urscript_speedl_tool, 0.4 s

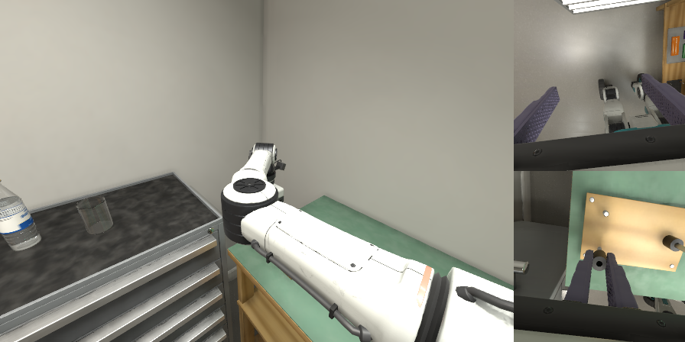R 22 473 575, 0 100 0, 63 0 -78, 19. L -343 240 64, 0 100 0, 77 0 64, 128. Base. Head -40 25. Camera 557, 0 42 91, 100 0 0

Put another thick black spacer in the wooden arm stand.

speedl(in_tool([-0.001, 0.000, 0.028, 0.00, 0.00, 0.00]), a=5) # right
rq_move(255) # right
speedl(in_tool([0.000, 0.000, 0.000, 0.00, 0.00, 0.00]), a=5) # left
rq_move(0) # left
set_base([0.000, 0.000, 0.000])
set_head([0.00, 0.00])
